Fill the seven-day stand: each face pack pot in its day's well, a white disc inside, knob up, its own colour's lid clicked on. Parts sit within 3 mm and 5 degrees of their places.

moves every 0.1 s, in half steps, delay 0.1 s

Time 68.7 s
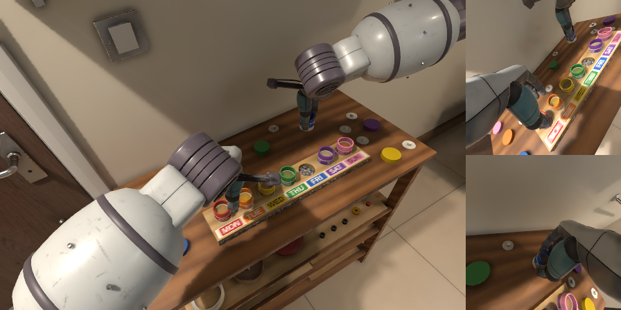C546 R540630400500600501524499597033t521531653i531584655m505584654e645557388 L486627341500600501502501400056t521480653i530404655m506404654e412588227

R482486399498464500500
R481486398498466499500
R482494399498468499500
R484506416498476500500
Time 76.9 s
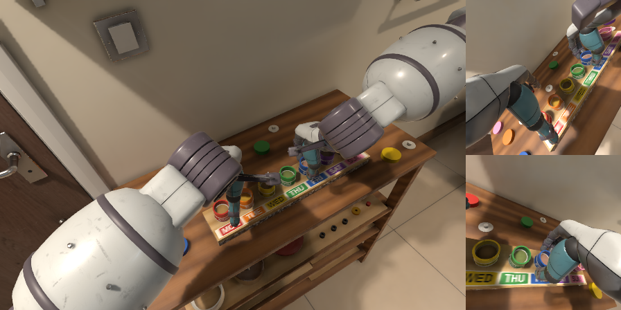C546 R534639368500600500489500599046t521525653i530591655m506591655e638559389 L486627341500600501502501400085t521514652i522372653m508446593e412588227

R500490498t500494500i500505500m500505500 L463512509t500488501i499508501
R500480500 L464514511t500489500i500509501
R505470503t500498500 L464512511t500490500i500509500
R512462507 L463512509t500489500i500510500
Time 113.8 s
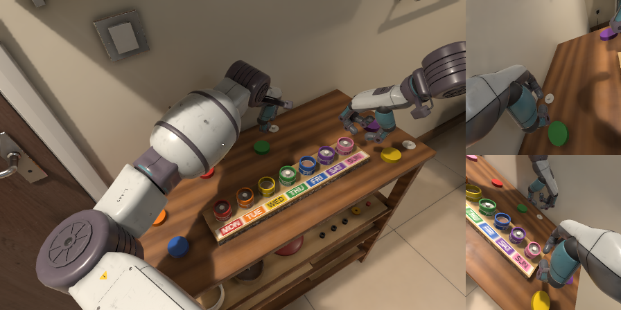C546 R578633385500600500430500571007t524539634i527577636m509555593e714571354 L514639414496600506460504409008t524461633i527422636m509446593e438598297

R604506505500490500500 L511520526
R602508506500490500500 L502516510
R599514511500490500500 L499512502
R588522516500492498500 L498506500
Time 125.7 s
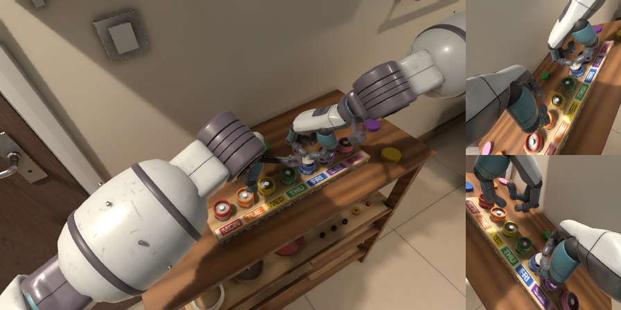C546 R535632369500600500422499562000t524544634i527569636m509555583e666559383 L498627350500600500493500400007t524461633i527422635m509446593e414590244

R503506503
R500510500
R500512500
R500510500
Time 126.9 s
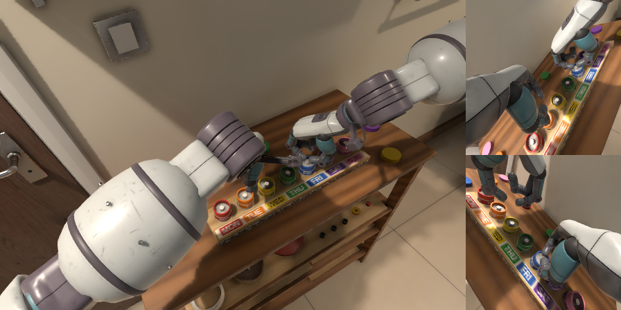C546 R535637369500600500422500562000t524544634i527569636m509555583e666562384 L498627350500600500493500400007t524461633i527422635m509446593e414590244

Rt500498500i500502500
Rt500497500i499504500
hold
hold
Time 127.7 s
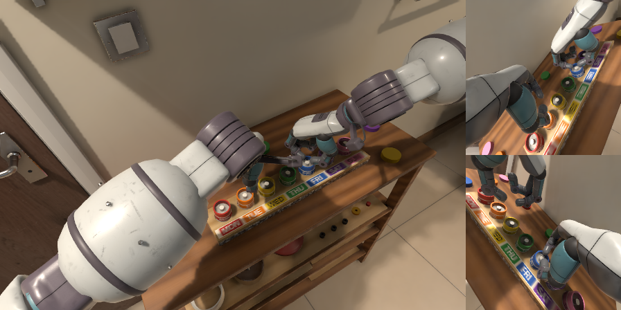C546 R535636369500600500422499562003t524541634i527574636m509555582e666562384 L498627350500600500493500400007t524461634i526422635m509446593e414590244

Lt501525519i500467520m498482542
Lt499542516i504457513m497446555
Lt500540507i505466503m498436541
Lt498525499m499450516
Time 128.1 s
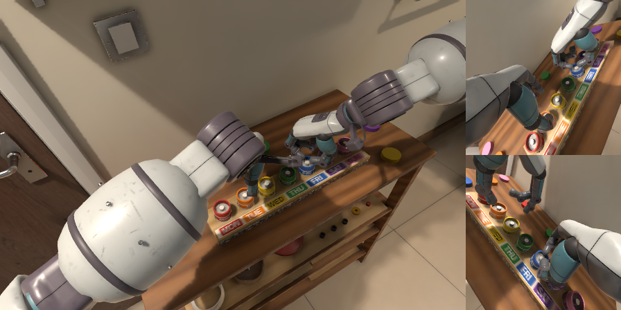C546 R535637369500600500422499562003t524542634i527574636m509555582e666562384 L498627350500600500493500400080t524496654i527380656m506411648e414590244

Ri500500501 Lt498511498m500472502
Lm500487500
hold
Lt499498501i501500500m501500500
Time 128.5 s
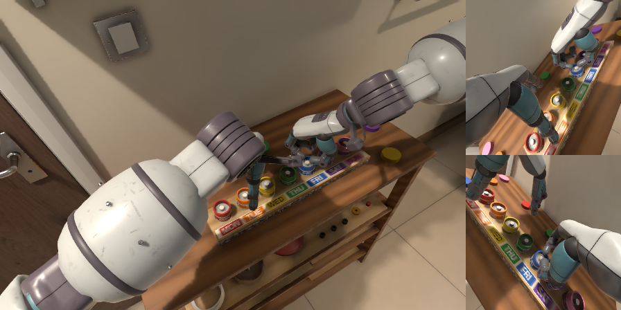C546 R535636369499600500422499562003t524542634i527574636m509555582e666562384 L498627350500600500493500400119t522513652i529372654m506371655e414590244

R500498500t500497500i499505500m500500503 L493502496t499494502i501503501m500505500
R500494500i499506500m500499506 L481504488t500491501i500506500m500508500
R500486500i499505499m500500507e497484497 L461508476500496500500t500490501i500508500m500510500
R500476500i500501499m500500506 L446510466500494500500t500490500i500508499m500511500
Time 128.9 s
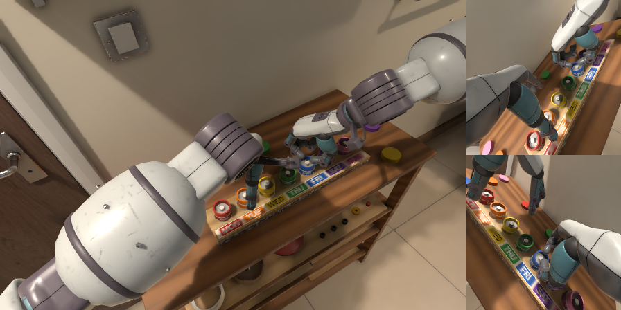C546 R535636369499600500422499562007t524539634i526579636m509554587e666561384 L496627348500600500493500400108t522506654i530379655m506377655e413590238

R509468504i500499499m500500504 L434512458500494500500t500490500i500508500m500511500
R526466514m500500503 L427514456500492500500t500490500i500509500m500511500
R552472526i500499500 L425516454500490500500t500490500i500510500m500510500
R573482538 L425514454500490500500t500490500i500510500m500510500e504480400
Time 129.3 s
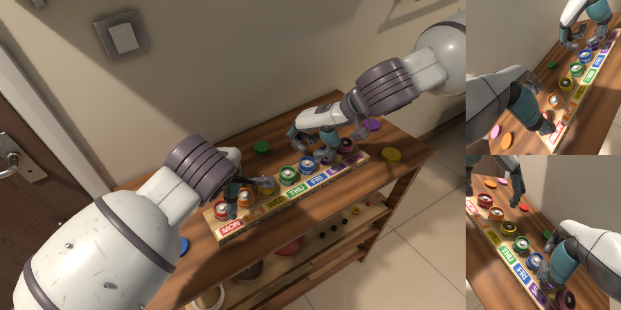C546 R538630371499600500422499562008t524539634i526578635m509554592e673559380 L482630340500600501499501400082t522493654i530390655m506391655e412589219

R585490543 L425514453500490500500t500492500i500509500m500505500
R587494545 L423514453500490500500t500498500i500504500m500505500
R587498545500500498500e593520444 L422516451498490500500t500498500i500503500
R588496547e584516440 L423516453498492500500t500501500m500501500
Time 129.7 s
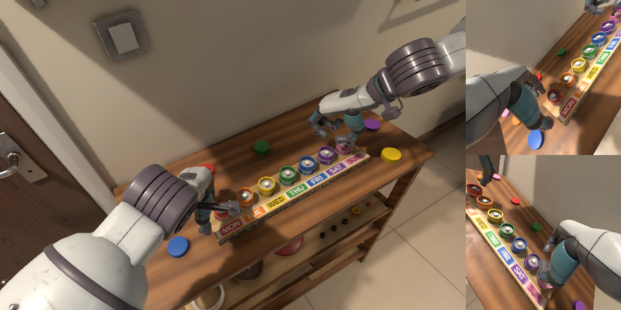C546 R555627380499600500422499562008t524539634i526578635m509554593e694563370 L466633330500600501506501400066t522485654i530399655m506399655e415585198

R580496542e577520444 L430516457500494500500t500496499i500504499m500501499e520482423
R571496536e562522452 L440518463500494500500t500499500i500501500m500501500e517480436
R552496528 L459518475t500498500i500501500
R535502518 L476522485t499500500i500499500
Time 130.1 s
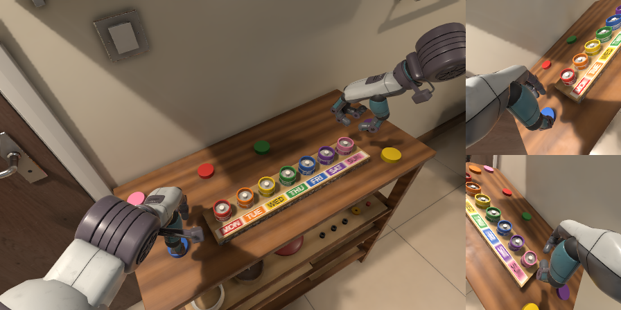C546 R571627388499600500422499562008t524539634i526578635m509554593e707567360 L453636321500600501510501401062t522483653i530402655m506401654e419582185

R517500512 L489518497i500499500
L496512499
L500506500
hold
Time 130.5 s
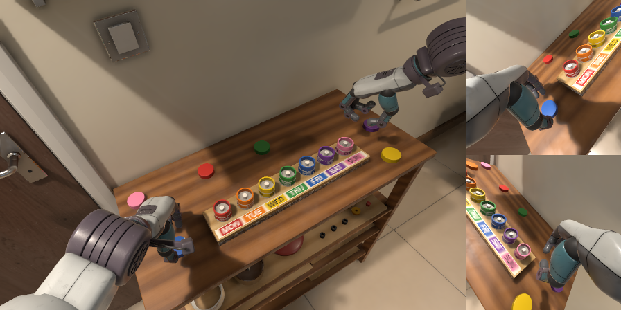C546 R574627390500600500422500562008t524539634i526578635m509554593e709568358 L451639320500600501510501401062t521483653i530401655m506401655e419582184

L500502500
hold
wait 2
Rt500499501i500502503m500500501
Rt501489511i499513513m499502516
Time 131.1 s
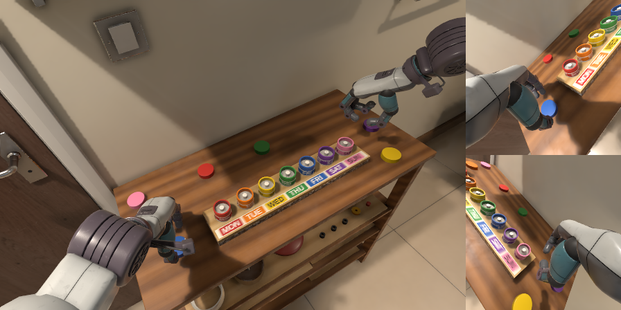C546 R574627390500600500422500562008t524538634i526579636m509554593e709568358 L451640320500600501510501401062t521483653i530401655m506401655e419582184

Rt501475519i500533520m498519543
Rt501458516i502544513m497556556
Rt500460507i505535503m498570541
Rt498475500m499553516
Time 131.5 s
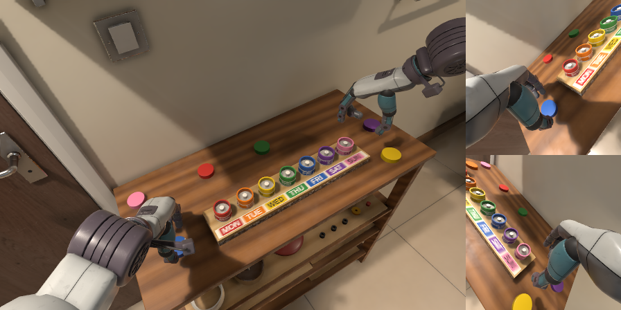C546 R574627390500600500422500562098t525497654i528625655m506605653e709568358 L451640320500600501510501401062t521483653i530401655m506401655e419582184

Rt497490498m500525501
Rt497497499m500508499
hold
hold
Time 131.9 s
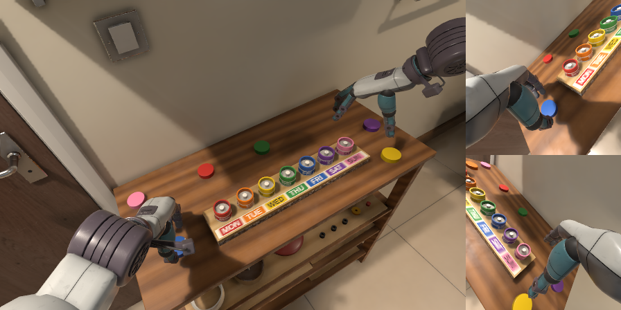C546 R574627390500600500422500562119t521487652i530628654m506629654e709568358 L451640320500600501510501401062t521483653i530401655m506401655e419582184

R509504510t500504501i500499500m500499500 L500508500
R520510522t500508501i500496500m500495500 L500516500
R536518537t500510501i500494500m500492500 L500524500
R545522551t500510500i500494499m500490500 L500528500
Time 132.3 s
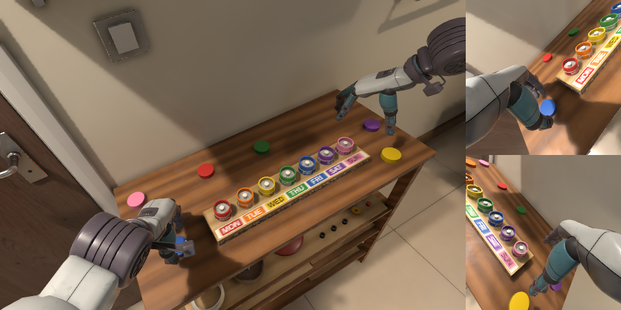C546 R578628394500600500422500562108t522495653i529621656m506625654e711569356 L451642320500600501510501401062t521483653i530401655m506401655e419582184

R556528562t500510500i500495498m500490500 L500526500
R562530567t500511500i500494499m500490500e527516469 L500518500t500498500i500502500m500502500
R556530560t500511500i500492500m500489500e521512476 L500510500t500495500i500505500m500505500
R542528547t500511500i500490500m500489500e515508484 L500506500t500492500i500508500m500508500
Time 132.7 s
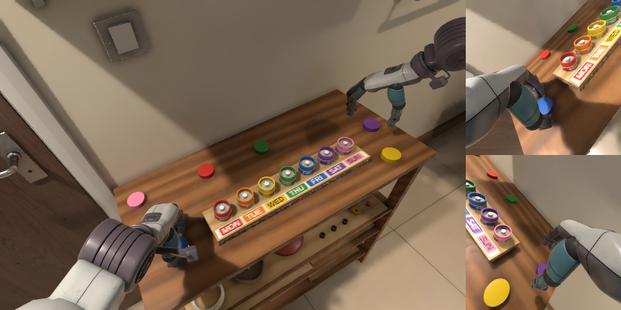C546 R590634407500600500422500562084t522508653i529612655m506611654e717573350 L451646320500600501510501401058t521481653i530403655m506403655e419583184

R525526527t500504500i500489500m500489500 Lt500490500i500510500m500510500
R512522514t500503500i500495500m500495500 Lt500489500i500511500m500511500
R503516505t500503500i500495500m500495500 Lt500491500i500505500m500505500
R500510502i500496500 Lt501498499i500503499m500501499
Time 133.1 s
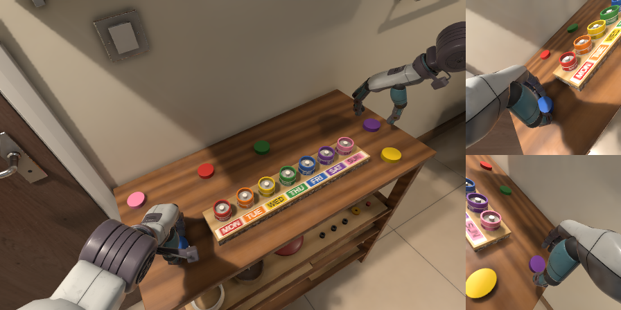C546 R593639411500600500422500562068t522514653i529603655m506602654e718574350 L451646320500600501510501401043t521475654i530411655m506413655e419583184

Rt500501500i500498500m500499500 Lt501490497i500507498m500502498
Rt500507500i500495500m500497500 L500502500t501483496i500512497m500505498
Rt500499500i501500500m500499500 L502494500t502481496i500513497m500506498
R500500500t500506500i500495500m500497500 L504480499t502481496i500513497
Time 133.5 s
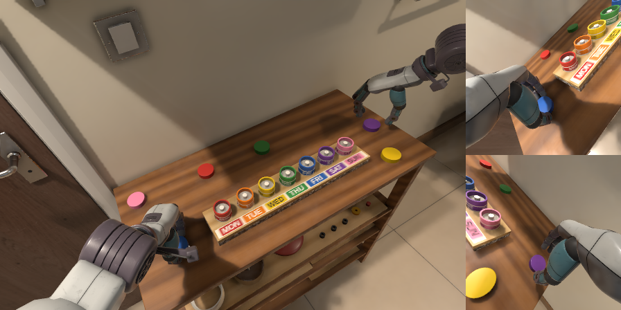C546 R593639411500600500422500562060t522518653i530598655m506598654e718574350 L451646320500600501510501401041t521474653i530412654m506413654e419583184

Rt500498500i500501500m500501500 L509460504
L519444512m500506499
L539436525498500500500
L560434537
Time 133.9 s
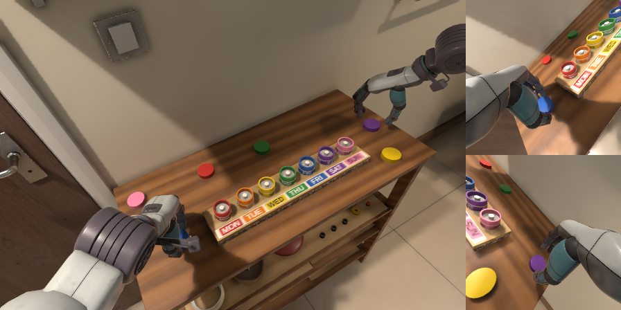C546 R593639411500600500422500562062t521517653i530599655m506599654e718574350 L455636323500600501511501401041t521474653i530412654m506413654e418583188

L577446547496500499500e475512599
L587458551494500499500
L592470556492500500500
L594480555492500500500
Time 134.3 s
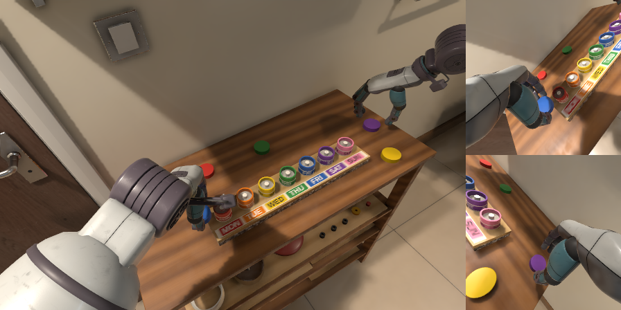C546 R593639411500600500422500562062t521517653i530599655m506599654e718575350 L472627333500600497511497401041t521474653i530412654m505413654e413586211

L594488555494500499500
L594494555494500499500e508508644
L596498555492500500500e515504645
L596500557492500500500e522504643
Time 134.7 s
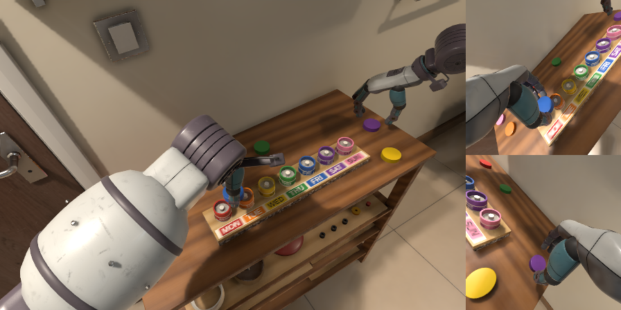C546 R593639411500600500422500562062t521517653i530599655m506599654e718574350 L491625344501600491511491401041t521474653i530412654m505413654e413588241

L596502557492500500500e530506639
L596500557494502499500e539502633
L596500555494502499500e545500627
L595500553494500499500e553500623
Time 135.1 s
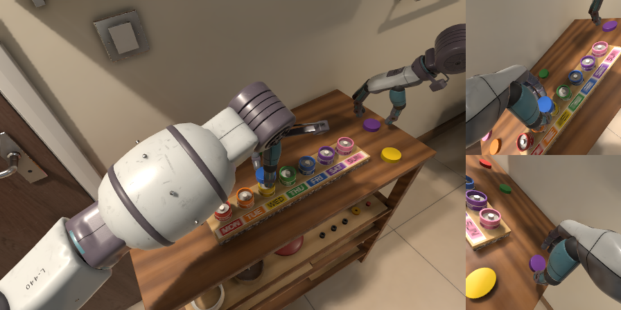C546 R593639411500600500422500562062t521517653i530599655m506599654e718574350 L511625356501599486510486402041t521474653i530412654m505413654e421588269

L594502555494500499500e557500616
L591502554496500499500e561500607
L579504545498500499500e553500584
L559510533e544502561
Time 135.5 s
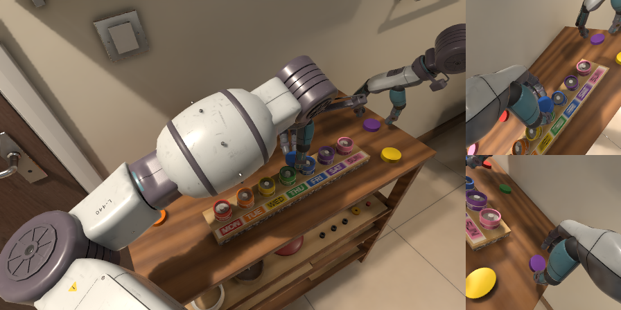C546 R593640411500600500422500562062t521517653i530599655m506599654e718574350 L529626366502598481510481402041t521474653i530412654m505413654e433588292

L536512520500500500500
L519516510
L507514504
L502510501
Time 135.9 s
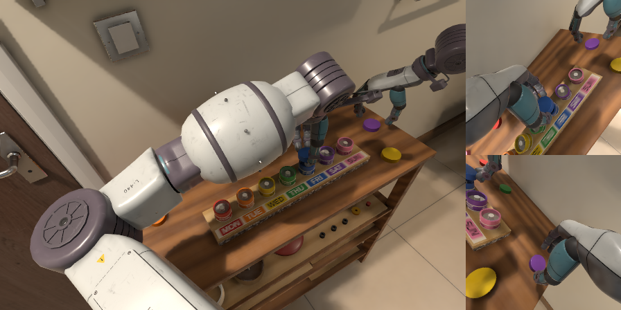C546 R593639411500600500422500562062t521517653i530599655m506599654e718575350 L534629369501598481510481402041t521474653i530412654m505413654e437590297

hold
hold
hold
L498504500
L498508500
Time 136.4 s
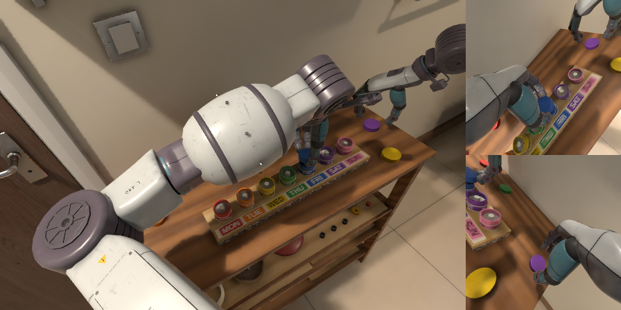C546 R593639411500600500422500562062t521517653i530599655m506599654e718575350 L534629370502598481510481402041t521474653i530412654m505413654e437590297

L498512500
L500512498
L501510496
L500506492
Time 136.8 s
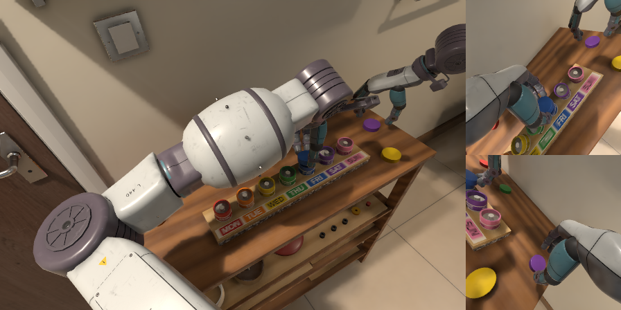C546 R593639411500600500422500562062t521517653i530599655m506599654e718575350 L534632369502598481510481402041t521474653i530412654m505413654e436591296

L502504489
L502504491504500499500
L501506494508500500500t501482497m501507498
L499508496515500501500
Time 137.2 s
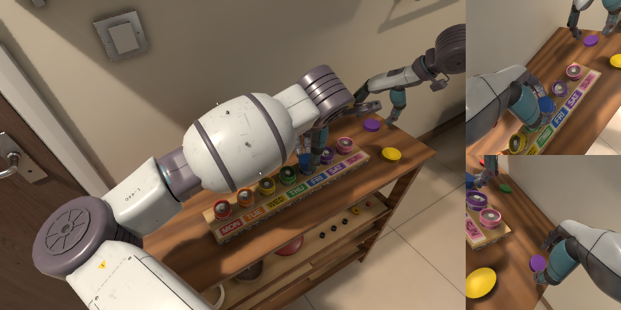C546 R593639411500600500422500562062t521517653i530599655m506599654e718575350 L534633368502599484510484402041t521474653i530412654m506413654e435593295

L499508496519500502500
L501508496521500501500
L501508496519500502500
L501510498513500501500
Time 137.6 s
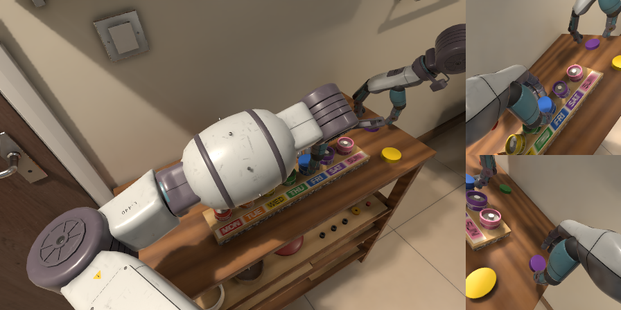C546 R593639411500600500422500562062t521517653i530599655m506599654e718575349 L534634367501600498510497401041t521474653i530412654m506414654e433595291

L500512500506500501500
L500514500
L498518500e500502498
L498522500
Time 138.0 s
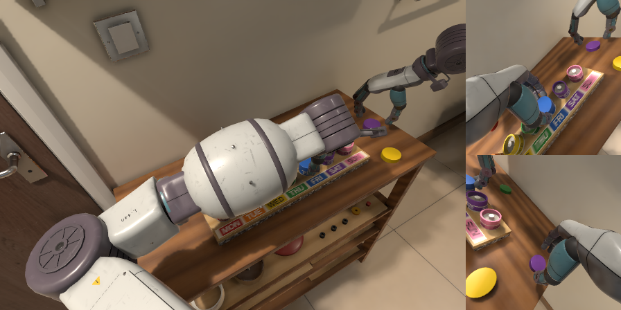C546 R593639411500600500422500562062t521517653i530599655m506599654e718575350 L534635367500600501510501401041t521475653i530413654m506414654e433596291

L500500502500500500500
hold
L500502502
hold
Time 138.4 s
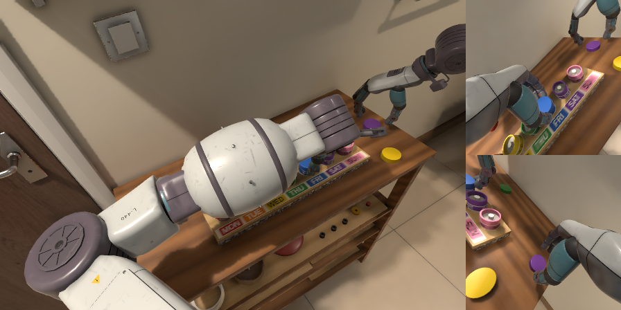C546 R593640411500600500422500562062t521517653i530599655m506599654e718575350 L534635368500600501510501401041t521475653i531413654m506414654e433596291

hold
hold
R500508502 L500500500498500500500t502484497i499510498m500505499
R500518502 Lt501493499i500504499m500502499
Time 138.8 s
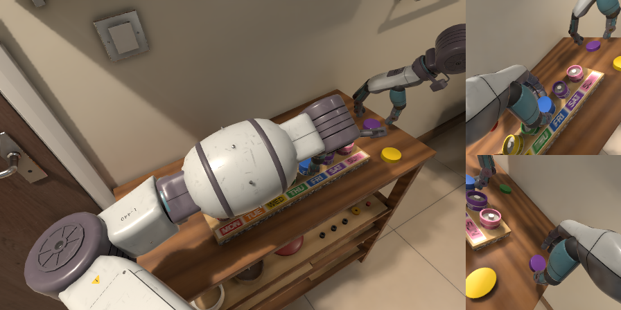C546 R593640411500600500422500562062t521517653i530599655m506599654e718575350 L534635368500600501510501401041t521475653i530412654m506414654e433596291

R500526500 L500498500t500501500i501500500m500500499
R500528498 L500496500i500499500m500499500
R500524498
R500518500t500502500i500498500m500498500 L500496500t500501500i499499500m500499500
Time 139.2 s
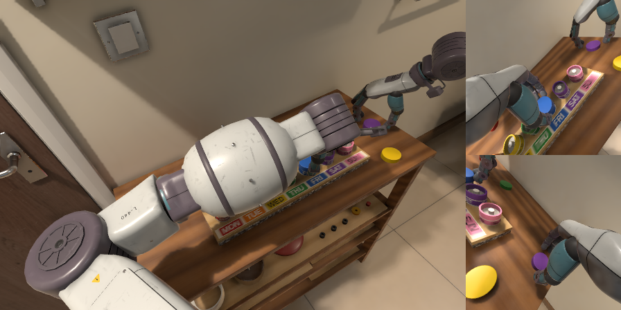C546 R593645411500600500422500562062t521517653i530599655m506599654e718576350 L534634368500600500510500401045t521477653i531411654m506412654e433595291

R500510500t500506500i500495500m500495500 L500490500t500502500i500498500m500498500
R500506500t500509500i500492500m500492500 L496484501t500505500i500494500m500492500
Rt500511500i500490500m500490500 L480478503t501507500i500490500m500489500
Rt500511500i500489500m500489500 L458476506t501505500i500493500
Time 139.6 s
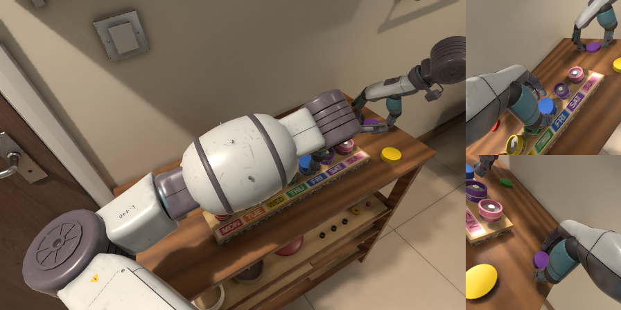C546 R593646411500600500422499562047t522524653i530592655m506591654e717576350 L533631368500600500511500401056t521481653i530405654m506405654e432594290

Rt500503500i500498500m500499500 L433484510
Rt501509498i500494498m500500499 L413496513i499499500
R500504500t501516496i500490497m500498498 L402504514e462498427
R500502500t501517496 L403506515e461496425
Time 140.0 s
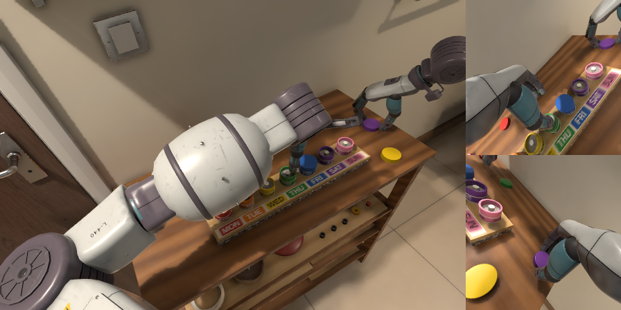C546 R593646411500600500422500562042t521527653i530590654m506588654e717576350 L517630370500600500510500401063t521484653i530401654m506401654e425593278

R500492500t502519496i500487498m500494499 L403506515e466494428
R498480499t502518496 L403506515
R488462493 L402504514
R478448485 L402506514
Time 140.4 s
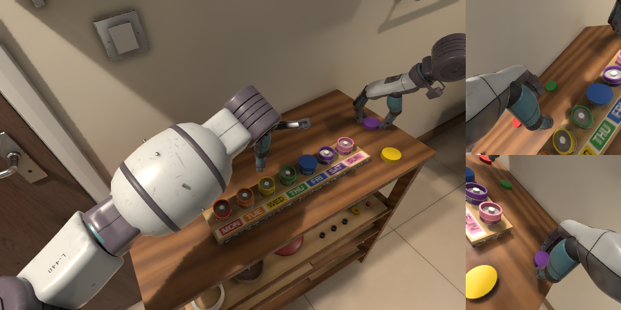C546 R592643411500600500422500562041t521528653i530589655m505588654e717575350 L497631373500600500510500401063t521484653i530401654m506401654e419593264

R460442473497498497500 L403506515
R443446460497498495500e465468535 L405508515e483492448
R430458451494496493500e452462547 L405510515
R426468448494496491500e443462553 L406514513
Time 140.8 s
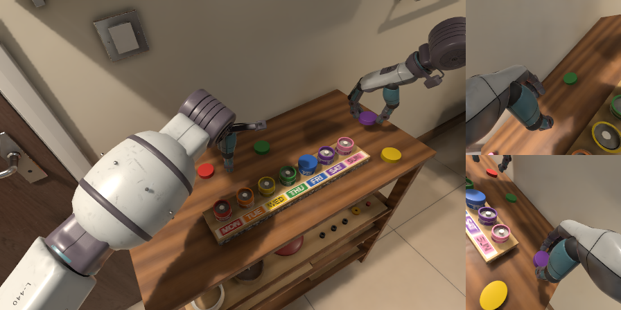C546 R582632403502600498421503561041t521528653i530590655m505588654e711570356 L477632376500600500510500401063t521484653i530401654m506401654e416592253

R423478447494494491500e433462555 L422524511
R421482445494494491500e425462557 L443530510
R421486445492496492500e423464556 L466532506
R421488445492496492500e421466554 L484522504
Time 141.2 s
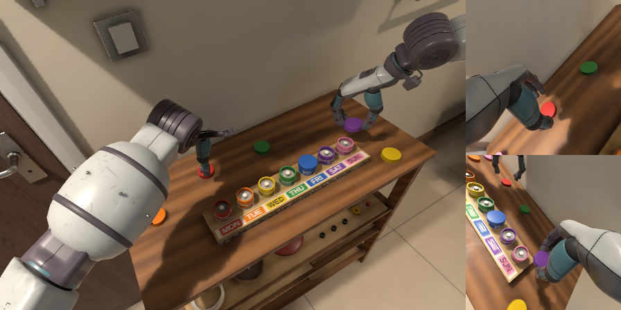C546 R566628392509599494419511558041t521528653i530590655m505588654e697562368 L464637378500600500510500401063t521484653i529401654m506401654e415593248

R422492443494494491500e418468551 L498520499
R423490445494494493500e414468546 L500510500
R432494451495496495500e425474537
R445500462497498497500e437478528 L500500500
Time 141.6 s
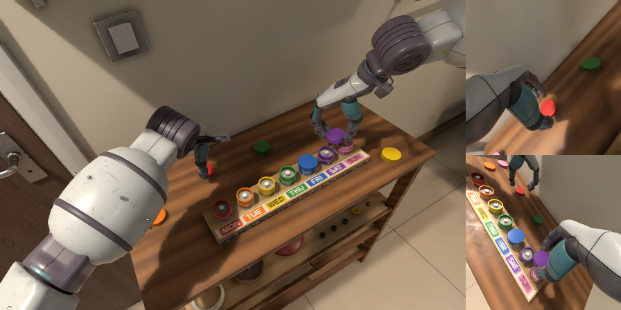C546 R551626380515598490418518555041t521528653i530590655m505588654e679556377 L464640378500600500511500401063t521484653i529401654m506401654e415594248

R467508475
R482512486
R495514495
hold
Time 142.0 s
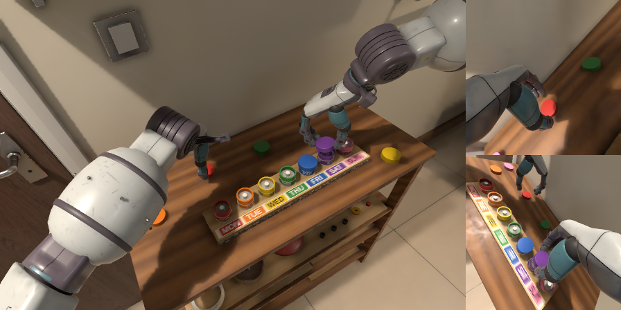C546 R547628376516598490418519554041t521528653i530590655m505588654e673555379 L464640377500600500511500401063t521484653i529401654m506401654e415594248

R500504500
R500502500
hold
hold
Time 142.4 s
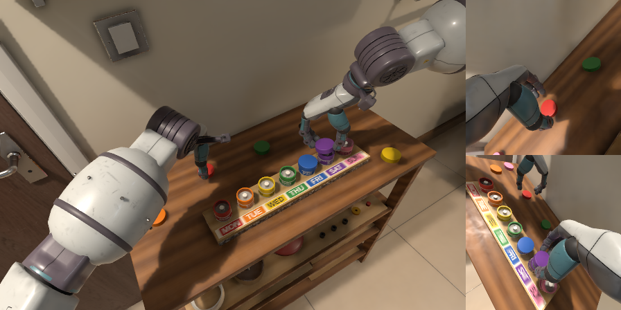C546 R547629376516598490418519554041t521528653i530590655m505588654e673555379 L464640377500600500511500401063t521484653i529401654m506401654e415594248

R500502500
R502504500
R504508499
R504510499
R501512498
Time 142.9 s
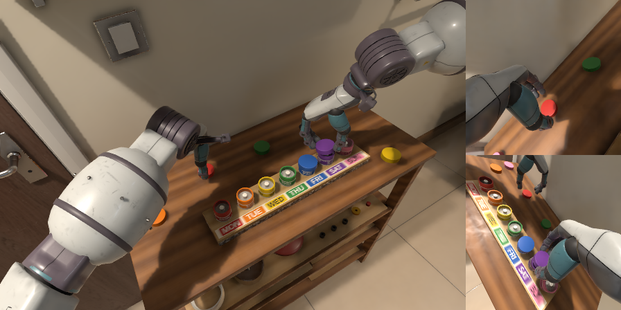C546 R547630376516598490418519554041t521528653i530590655m505588654e674556379 L464640377500600500511500401063t521484653i529401654m506401654e415594248

R503508497
R507504494
R509502494500500502500
R507504496503500505500
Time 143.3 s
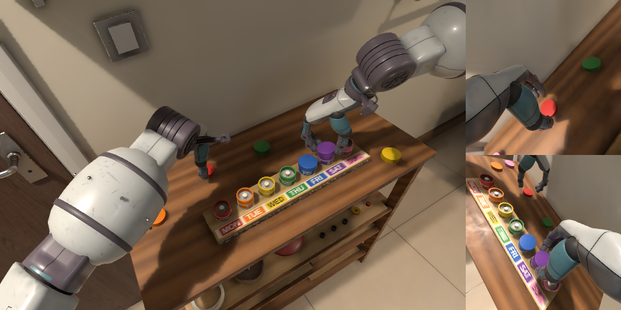C546 R548631375515598490418518554041t521528653i530590655m505588654e675557379 L464640377500600500511500401063t521484653i529401654m506401654e415594248

R506508499507500511500
R504508499510500516500
R501508498513500518500t503517496i499486497m501494498
R503508497510500516500
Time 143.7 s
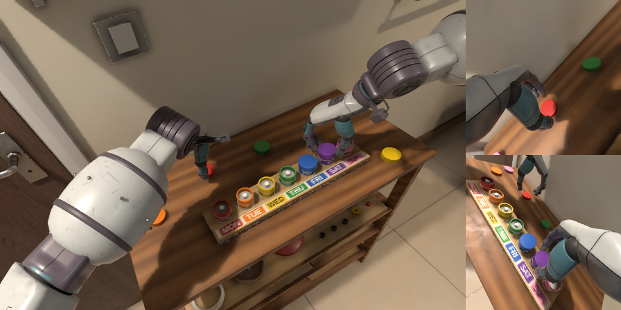C546 R549633375506600496417507555041t522528653i530590655m506588654e681561377 L464640377500600500511500401063t521484653i529401654m506401654e415594248

R503510497507500513500
R502512500504500507500
R500512500
R500514500
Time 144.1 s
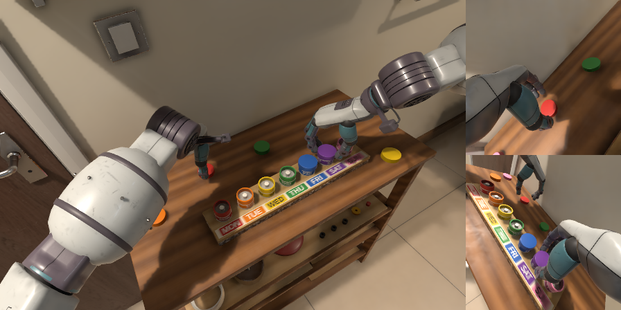C546 R549634375499600500417499555041t523527653i530589654m506587654e684564376 L464640377500600501511501401063t521484653i529401654m506401654e415594248

R500518500
R500520500e499502502
R500520500e497502503
R500500502e498504500
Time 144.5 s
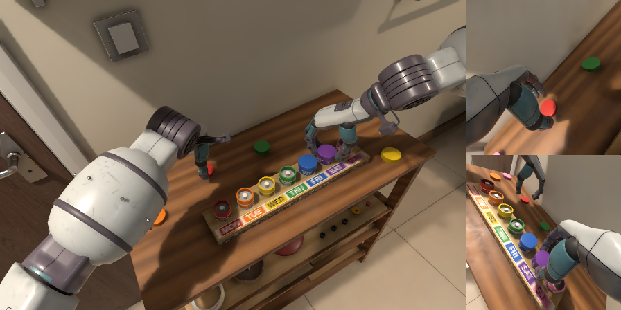C546 R549635375499600500417499555040t523527653i530588654m506587653e684564376 L464640377500600501511501401063t521484653i529401654m506401654e415594248

Re498506500
Rt501519496i499488497m500496499
hold
hold
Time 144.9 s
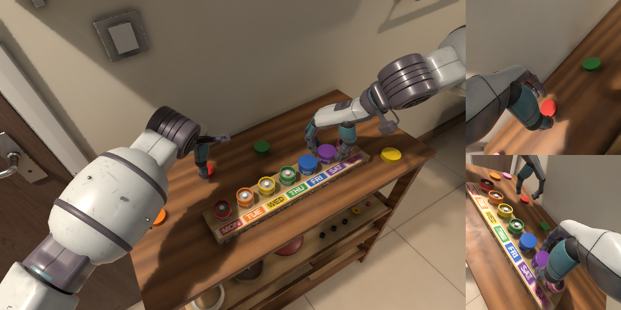C546 R549635375500600500417500555041t523527653i529588654m506587654e684565376 L464640377500600500511500401063t521484653i529401654m506401654e415594248

hold
R500500500t500513498i500491499m500497500 L500508500
Rt500504500i500498500m500499500 L500516500
Rt500499500i500501500m500501500 L500524500
